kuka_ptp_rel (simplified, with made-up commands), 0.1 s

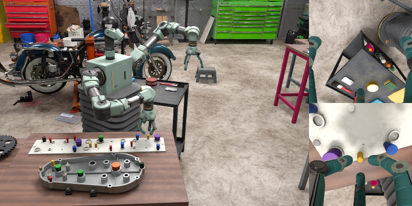R joints 82 38 -82 112 -135 117 44, 455 -161 1050, 0 -1 -100, -98 17 0, 33, tips 0 -25 146, 21 12 147, -21 12 146. L joints -16 129 21 94 -86 106 -107, 413 437 1299, 0 0 -100, 0 -100 0, 142, tips 0 82 147, 71 -41 147, -71 -41 147. Torso joints 481. Base. Camera 1284 -1331 1909, -50 75 -42, 83 56 1

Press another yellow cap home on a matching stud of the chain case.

R: GRIP(33.2)
